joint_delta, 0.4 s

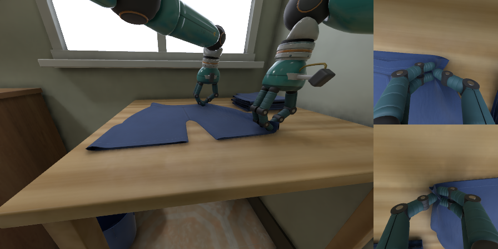R joints 92 52 -52 101 80 -98 -48, 516 -120 785, -1 5 -100, -41 91 5, 0, tips 0 -6 138, 12 10 142, -12 10 142. L joints 117 17 -75 21 -102 80 -37, 727 67 785, 18 10 -98, 40 -92 -2, 0, tips 0 4 137, 12 -9 142, -12 -9 142. Torso joints 351. Base. Head 13 23. Camera 181 21 908, 90 21 -38, 23 -97 0

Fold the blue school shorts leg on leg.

R502495498501498499505501t500502502i500495500m500495500 L491525499548498501522504t500508506i500497503m500497503 B500500500
